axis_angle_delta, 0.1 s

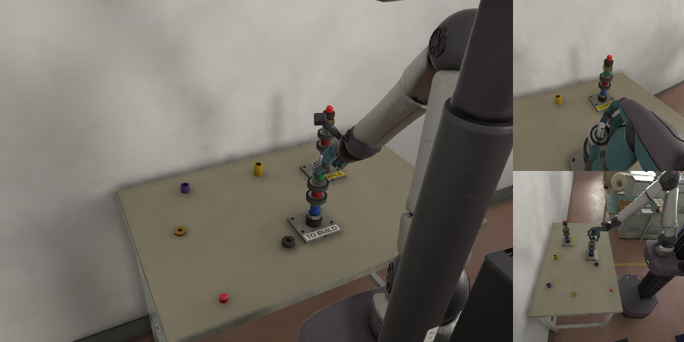R 568 -91 962, 34 37 -87, 73 -68 0, 23, tips 17 21 107, 17 72 108, 6 45 63, -10 43 56, -22 42 51. Camera -259 401 1605, 77 -29 -57, -35 -94 1

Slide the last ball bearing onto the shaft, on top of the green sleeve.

position: 0.0 0.0 -0.4; gripper: 2.3; thumb: 0.0 -0.1 0.0; index: 0.0 0.1 0.0; middle: 0.0 0.0 0.0; ring: 0.0 -0.1 0.0; little: 0.0 0.0 0.0
